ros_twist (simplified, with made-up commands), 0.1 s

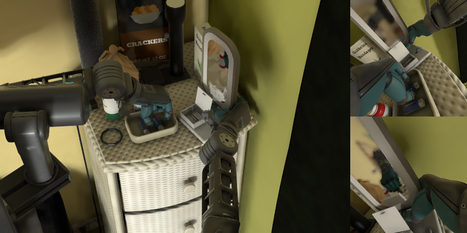R 776 192 43, 33 85 -41, 94 -33 5, 30, tips 15 24 124, 21 69 125, 4 69 125, -12 71 121. L 621 280 20, 4 -2 -100, -95 31 -5, 8, tips 16 -31 123, 17 -63 126, 7 -45 63, -10 -43 56. Base. Camera -44 -521 1171, 45 50 -74, 73 -69 -2

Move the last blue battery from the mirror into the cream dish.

right_twist: {linear: {x: -0.002, y: -0.002, z: 0.019}, angular: {x: 0.00, y: 0.00, z: 0.00}}
right_gripper: {position: 0.005}
right_thumb: {thumb_x: 0.000, thumb_y: 0.000, thumb_z: 0.000}
right_index: {index_x: 0.000, index_y: 0.000, index_z: 0.000}
right_middle: {middle_x: 0.000, middle_y: 0.000, middle_z: 0.000}
right_ring: {ring_x: 0.000, ring_y: -0.057, ring_z: -0.007}
left_twist: {linear: {x: 0.000, y: 0.003, z: 0.059}, angular: {x: 0.00, y: 0.00, z: 0.00}}
left_gripper: {position: 0.012}
left_thumb: {thumb_x: 0.000, thumb_y: 0.000, thumb_z: 0.000}
left_index: {index_x: 0.000, index_y: 0.000, index_z: 0.000}
left_middle: {middle_x: 0.000, middle_y: 0.000, middle_z: 0.000}
left_ring: {ring_x: 0.000, ring_y: 0.000, ring_z: 0.000}
cmd_vel: {linear: {x: 0.000, y: 0.000}, angular: {z: 0.00}}
